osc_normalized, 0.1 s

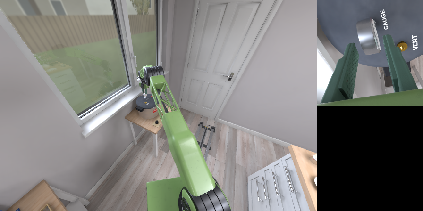R 1122 202 306, 0 1 -100, -66 -75 -1, 36. Base. Head -8 41. Camera 24 183 1048, 75 -10 -66, -14 -99 0

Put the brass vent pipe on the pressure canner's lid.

[-0.021, -0.036, 0.033, 0.000, -0.001, 0.042, 0.15, 0.000, 0.000, 0.000, 0.000, 0.000]
